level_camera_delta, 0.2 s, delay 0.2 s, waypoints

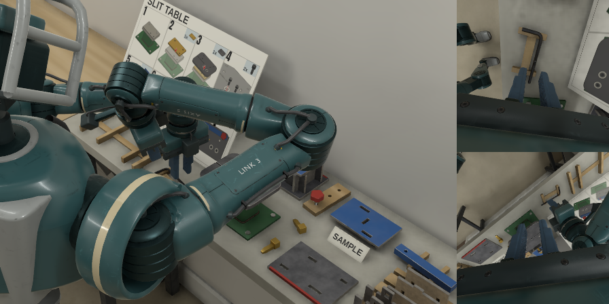R -143 832 1058, 10 92 38, -41 -31 86, 22. L -104 1020 1220, -5 100 7, 80 0 59, 22. Base. Camera 1070, 0 62 78, 100 0 0

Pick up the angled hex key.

R499500500500499500500 L500502499500500499500 B500500500
